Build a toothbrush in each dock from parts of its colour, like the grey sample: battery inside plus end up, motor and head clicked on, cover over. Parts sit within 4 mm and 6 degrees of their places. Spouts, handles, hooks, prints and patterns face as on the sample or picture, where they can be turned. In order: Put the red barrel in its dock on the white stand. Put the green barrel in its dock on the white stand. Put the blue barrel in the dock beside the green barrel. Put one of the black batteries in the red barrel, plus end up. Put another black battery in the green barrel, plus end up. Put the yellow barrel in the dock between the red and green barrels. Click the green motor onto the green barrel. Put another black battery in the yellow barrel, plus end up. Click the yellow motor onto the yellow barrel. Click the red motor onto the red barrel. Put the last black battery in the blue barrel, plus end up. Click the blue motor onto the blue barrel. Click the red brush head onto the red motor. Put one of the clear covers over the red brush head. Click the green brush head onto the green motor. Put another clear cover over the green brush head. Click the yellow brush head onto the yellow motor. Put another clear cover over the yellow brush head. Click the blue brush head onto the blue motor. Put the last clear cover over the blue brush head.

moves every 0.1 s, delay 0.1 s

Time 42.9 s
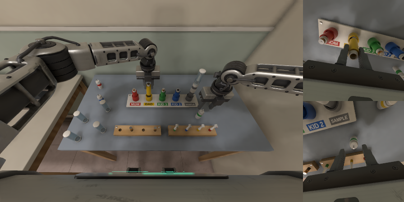C555 R568615317500600500600500499046e620538272 L497610349500600501600500499026e438543309 E500554

R501534499 L500522499
R501532500 L500527499
R500523500 L500522500
R500513500 L500513500
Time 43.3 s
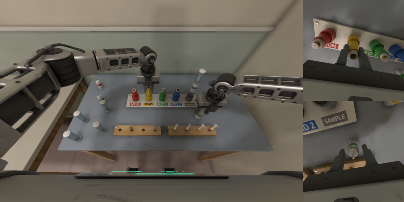C555 R568629316500600500600500499046e618543274 L497620348500600500600500499026e440548308 E500554

R500505500 L500505500
hold
R500500500
R500500500500500500472 L500501500500500501521
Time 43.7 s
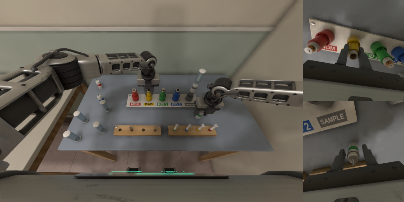C555 R568631317500600500600500499046e617543275 L497622348500600500600500499026e440548308 E500554

hold
hold
hold
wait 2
R498488501 L500490495
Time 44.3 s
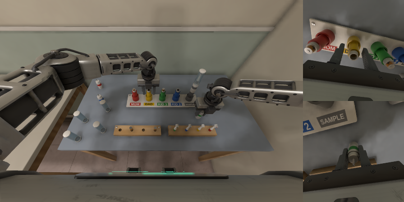C555 R568631316500600500600500499027e617543275 L497622348499600500600501499047e441548308 E500554

R495476503 L499483489
R482472509502500500500 L495486477
R469475516502500500500 L490493466500500500484
R462476520503500500500e480492527 L486497462
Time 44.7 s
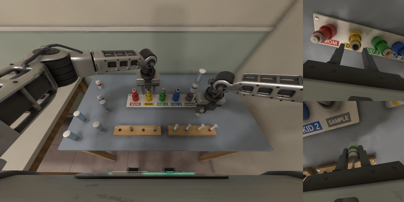C555 R563621319500600502600500499027e615541279 L496616341499600501600501499047e432545308 E500554

R462478520503500500500 L484499461
R462479520503500500500 L483500461
R461479521503500500500 L483500461
R461479522503500500500 L483500462499500500500
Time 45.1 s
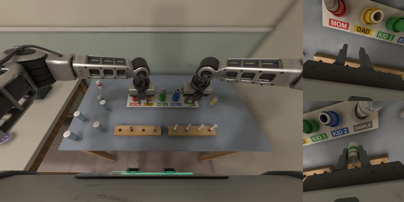C555 R546612329500600506600500499027e604538291 L489616323499600501600501499031e420545304 E500554

R462480523503500501500 L482501462
R462482524503500501500 L482501462
R463484524504500500500 L483502463
R466489522 L484504466
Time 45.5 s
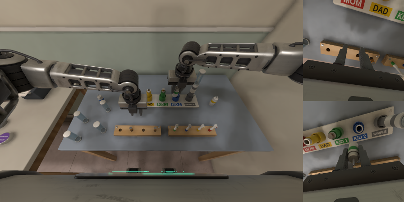C555 R529604339500599510600500499027e589536301 L481616306500600501600500499031e410545300 E500554

R472496519502500500500 L486505471
R483503512502500500500 L492508482
R493508505502499500500 L497510492
R499507501 L499507498
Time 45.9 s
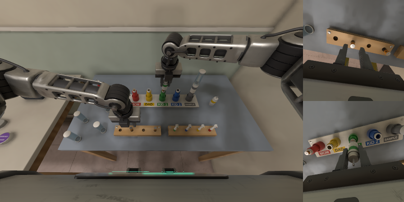C555 R519603346500599513600500499027e581537304 L476619296500600501600500499031e406547297 E500554

hold
hold
hold
R501505500 L500508500
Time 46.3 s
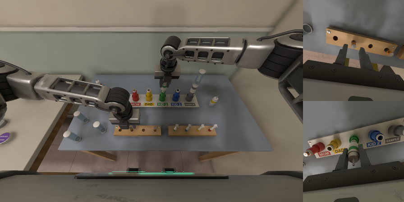C555 R519604346500599514600500500027e581537304 L475621296499600500600501499031e406548297 E500554

R501510500500501500500 L500514501
R500509501 L500513500
R500504502 L500509500500500499478
R500502505 L500505500
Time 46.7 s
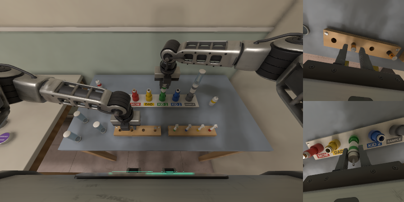C555 R519607347500599514600500499027e580539304 L475626296500600500600500499014e406550296 E500554

R500502507499500500500
R500503504494500500500
R500505500489500500500 L500501500500500500496
R499511499491500500500
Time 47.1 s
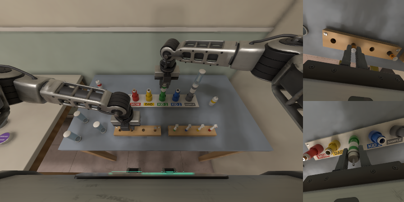C555 R519609348500600505600500499027e577540305 L475626296500600500600500499013e406550296 E500554

R499517499495500500500
R501518499
R501519499
R501511499
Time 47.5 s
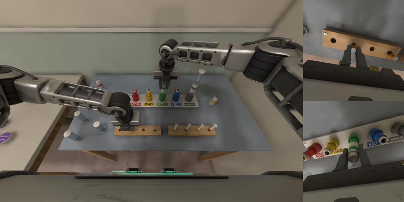C554 R519610349500600500600500499027e575541306 L475626297500600501600500499013e406551297 E500554

R501502499
R501500499
hold
L499501500500500500500
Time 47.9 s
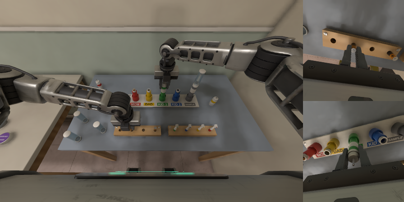C555 R519610348500600500600500499027e576541306 L475626296500600500600500499013e406550296 E500554

hold
R500500500499500500523 L499499500
L500486500
R500499500 L501472503
R500496500 L507470517
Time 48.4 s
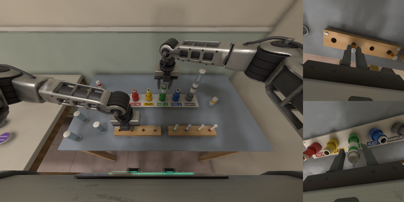C555 R519610348500600499600500499050e576541305 L475622296500600500600500499013e405547296 E500554

R500494500 L513475531
R501489496 L517479539
R502485489 L517482541
R505488481 L517483541
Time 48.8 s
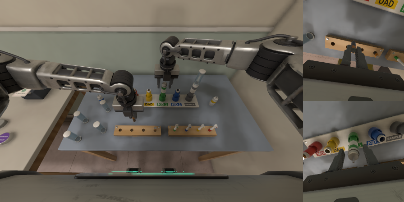C555 R519606346500600500600500499050e578539305 L481611310500600500600500499013e412542301 E500554

R511495474500500500496 L517484540
R525500471 L517484540
R538502471 L517484541
R547504477 L517484541
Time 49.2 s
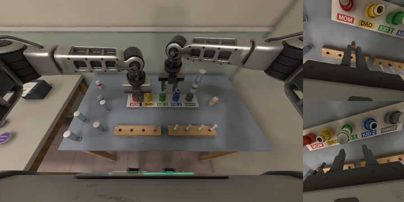C555 R527604335500600500600500499046e592537299 L489604328500600499600500499013e423538306 E500554

R552505484e544496471 L516485540
R554505489e539495470 L515489537
R554505492 L512494531
R554505496 L507502519
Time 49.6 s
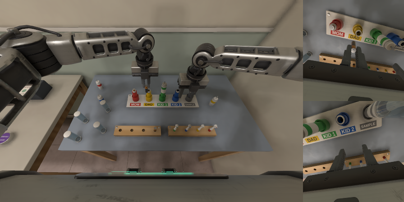C555 R550606328500600500600500499046e610536285 L496598345500600499600500499013e435537309 E500554

R554505499 L503507508
R553505503 L500507502
R552505509
R550505518
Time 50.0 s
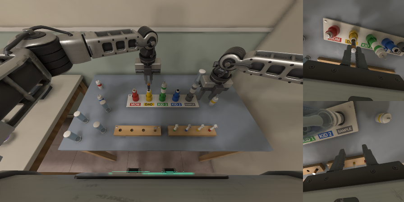C555 R574608328500600500600500499046e619536273 L497600348500600500600500499013e437538309 E500554

R546506524
R538507524
R528508520
R516510512
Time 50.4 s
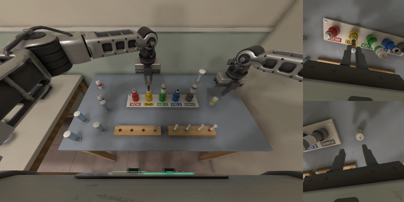C555 R593611337500600499600500499046e619538273 L497600348500600500600500499013e437538309 E500554

R506510505
R502506501
hold
hold
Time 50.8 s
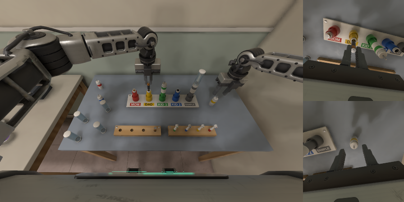C555 R596614340500600499600500499046e618539274 L497600348500600500600500499013e437538309 E500554

hold
R500515498e499502501 L501506500
R501530497e497507503 L501511501
R501535498 L501512501
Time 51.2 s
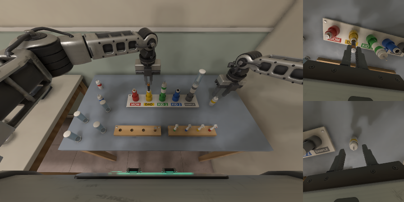C555 R596621339500600500600500499046e618540275 L497602348500600500600500499013e437539309 E500554

R500532499 L500511500
R500523500 L500518500
R500513500501499500472 L500524500
R500506500 L500520500
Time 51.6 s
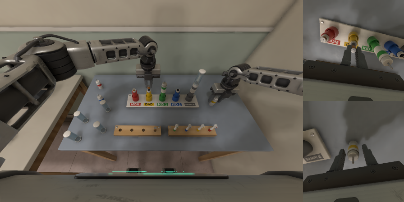C555 R596631338500600500600500499031e616544277 L497610348500600500600500499013e439543309 E500554

L500511500
L500505500
hold
hold
R498489499 L500500500500500500521
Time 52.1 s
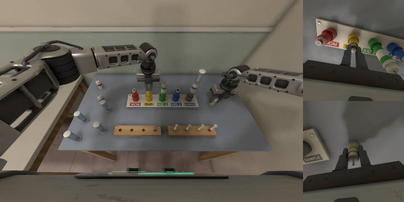C555 R596631339500600500600500500027e616544277 L497613348500600500600500499013e439544309 E500554

R494478497 L500499500
R481476489 L500497500
R467481480501500500500 L499493500
R460484479502500500500 L496487502
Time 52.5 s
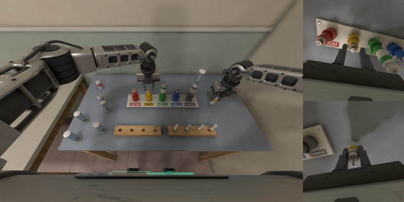C555 R590623335500600501600500500027e619540274 L497612348500600500600500499034e438544308 E500554

R458486481 L489483504501500500500
R455487488501500501500 L473487508502499500500
R452488494502500500500e488497518 L458493513503498500512
R451488499502500500500e483498523 L451498515503497500500
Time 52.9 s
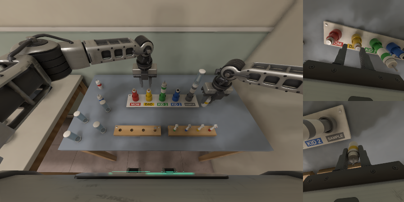C555 R570617328500600504600500499027e616539277 L489606351500600503600500500036e429540308 E500554

R452489501502500500500e480498525 L450500515503497501500
R453489502 L451502516504498501500
R453489504501500500500 L451502516504498500500
R452489506502500501500 L451502515503497500500
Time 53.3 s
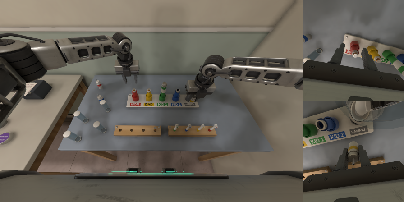C555 R549612329500600506600500499027e606539289 L467606358499600508600500504046e415539303 E500554

R452489507502500501500 L451503515503497501500
R453488508502500500500 L451503515504498501500
R453489509502500500500 L450502515504498500500
R453489510502500500500 L450502515503498500500
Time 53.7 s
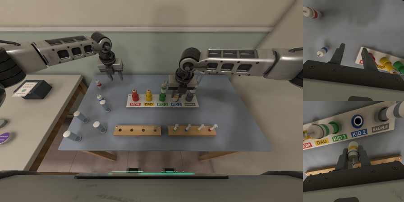C555 R528607333500600509600500499027e590539300 L445608365499599513600500508046e405540298 E500554

R454489512502500500500 L451503515503497501500e489498493
R455490517502500501500 L452503516504497501500
R458491521502500501500 L453503515504498500500
R465494522502500500500 L458506513503498500500
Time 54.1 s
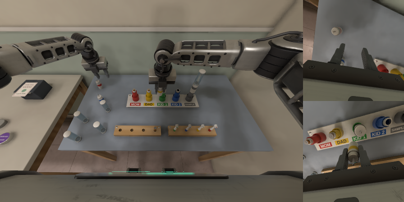C555 R507603339500599512600500499027e572538307 L423609372498598518599500512046e401540295 E500554

R473498521502500500500 L467507510502498500500
R485504514 L482509506502499501500
R494508506 L493510503
R499507501501499500500 L499506501
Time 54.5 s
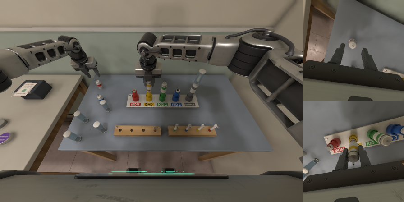C555 R498603347500599513600500499027e562539308 L411613376497598521599500514046e402543295 E500554

R500503500 L500502500
hold
hold
R501505499 L502515501
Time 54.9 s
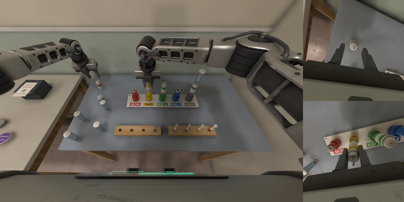C555 R497604347500599514600500500027e562539308 L411614376497598521599500514046e402543295 E500554

R501510498500501500500 L503529501500499499500
R500509500 L502536501
R499503502 L500534501
R500501505 L500525500
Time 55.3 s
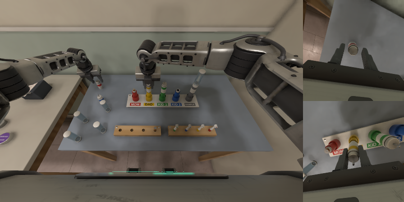C555 R497607347500599514600500499027e561541308 L411628376497598521599500514046e407550297 E500554

R500502507499500500500 L500513500500500501472
R500503504494500500500 L500505500
R499505500489500500500
R500512499491500501500
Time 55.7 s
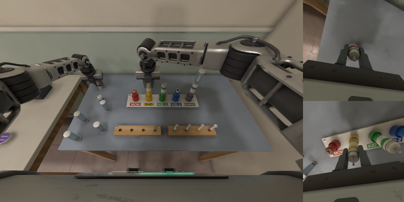C555 R497609348500600505600500499027e558542308 L412631376497598521599500514027e409552297 E500554

R500517499495500501500
R501518500 L500501500
R501519499
R501511499
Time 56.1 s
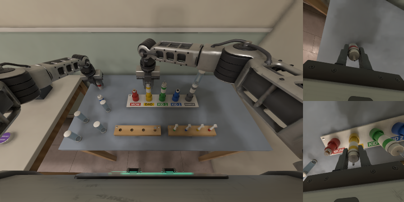C554 R497610349499600501600501499027e556544309 L411631377496598522599500514027e409553298 E500554

R501502499
R501500499
hold
hold
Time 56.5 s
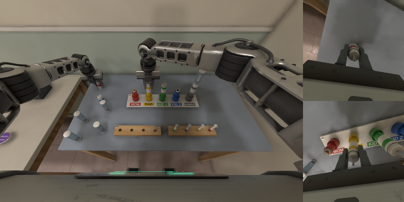C555 R497610348499600500600501499027e557543308 L412631376497598521599500514027e409552297 E500554

hold
R500500500500500499523 L501489499
R500499500 L505478498501501500500
R500497500 L519473492502502500500
R500494500 L534476485502502500500
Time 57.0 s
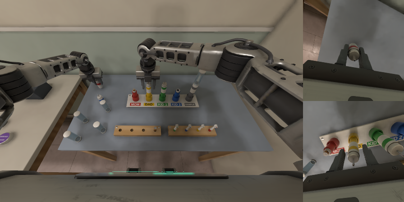C555 R498610348500600500600500499050e557543308 L414625375497597522599500513027e403547295 E500554

R500489495 L540478482502502500500
R501486488 L542480482502503499500
R503493473 L542482482502503500500
R506504459499500500482 L543482482502503500500
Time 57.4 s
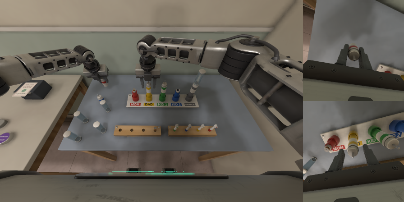C555 R498605344500600501600500499050e561540308 L431616368498596526600500509027e399542293 E500554

R508510453 L543482481502503500500
R508512452 L543482482502503500500
R508513452 L542483482502503500500
R509514452 L543483482502503500500e512491510
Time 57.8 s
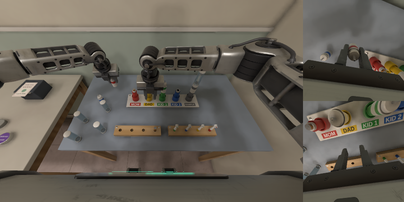C555 R501609323500600500600500499032e571543306 L450608359498596530600500505027e401539295 E500554

R509514452 L543485481502502500500
R509514454 L543487482503502500500
R507514461 L538492484502503500500
R505514469 L531498487501502500500
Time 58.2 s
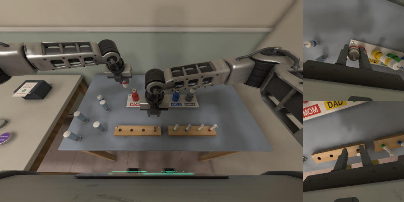C555 R504615302500600500600500499032e576547304 L469601351499594534600500501027e408537300 E500554

R504513482 L519505493501501500500
R502512492 L508510497501501499500
R500507498 L502507499
hold
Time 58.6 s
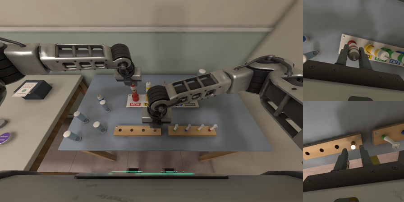C555 R506621295500600500600500499032e576550303 L476604348501594535600500500027e411538301 E500554

hold
R500500500
R500502500 L499501500
R500508500 L499506500500500501500
R499514499 L500510500
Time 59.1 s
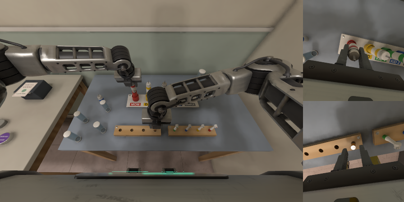C555 R506621296500600500600500499032e576551303 L476604348501594535600500499027e411539301 E500554

R500513499 L500508501
R500509500500500500477 L500504502
R500505500 L500502505
L500502507
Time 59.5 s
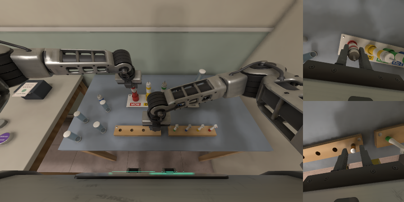C555 R505626295500600500600500499013e575554303 L476607349500594535600500499027e412540301 E500554

L500503503494500500500
L500505501490500500500
R500501500500500500496 L500512500491500500500
L500518499495500500500
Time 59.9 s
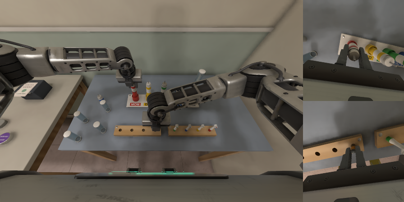C555 R505626295500600500600500499013e575553303 L476609350500597525600500499027e414541303 E500554

L499520499
L498520499498500500500
L498511500
L499503499
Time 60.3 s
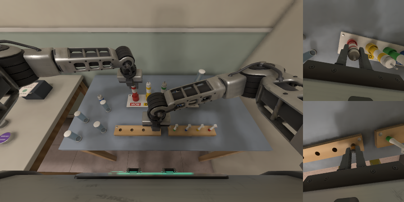C554 R505627296500600500600500499013e575554303 L476610350500597523600500499027e415541304 E500554

L499501499
hold
hold
hold
R500485501 L499501499499500501523
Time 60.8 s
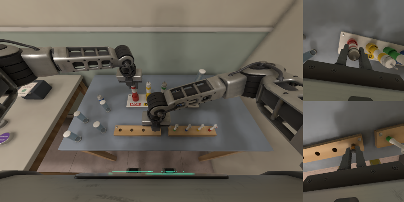C555 R505626295500600500600500499013e575553303 L476609350500597522600500499027e414541303 E500554

R502471503 L499500499
R509471514 L500498500500500500500
R517477526 L500493500
R521482533 L500488496
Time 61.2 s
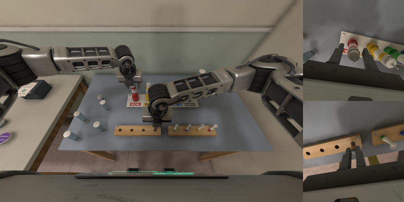C555 R508616299500600500600500499013e581546303 L476609349500597522600500499050e414540303 E500554

R522485534 L499485489
R522486534 L498489480
R522486535 L492496474500500500496
R522486535 L476502478
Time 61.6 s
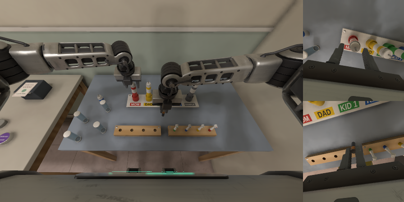C555 R518609315500600500600500499013e589540301 L475604343500597522600500499050e409538300 E500554

R522486534 L461505486
R522487534 L453506495499500500500
R522487534 L450506503
R522487535 L450506508
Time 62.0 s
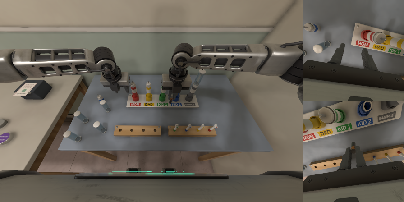C555 R528603330500600500600500499013e593537299 L458606338500598522600500499046e394538290 E500554

R522488534 L451506509
R521491531 L451506509
R517495527 L452507509e483497479
R510501517 L458508508e488498484
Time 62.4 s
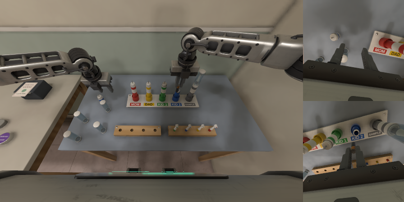C555 R538598344500600499600500499013e593535299 L436608342500598522600500499046e385537280 E500554

R504507507 L467508506e493500490
R502507502 L481510503500500500500
L492511502
L497507500
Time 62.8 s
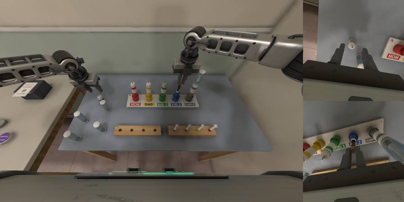C555 R540600347500600500600500499013e593536299 L424613345500598522600500499046e383538277 E500554

L500502500
hold
hold
R499506500 L502515500
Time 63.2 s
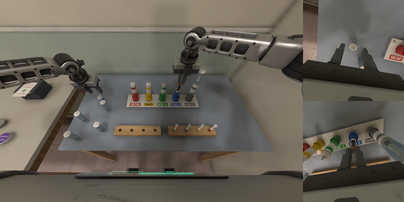C555 R540600347500600500600500499013e593536299 L423614345500598522600500499046e383538277 E500554

R499511500 L502529500
R500512501 L501536500
R500511501 L501534500
R500518500 L501525500
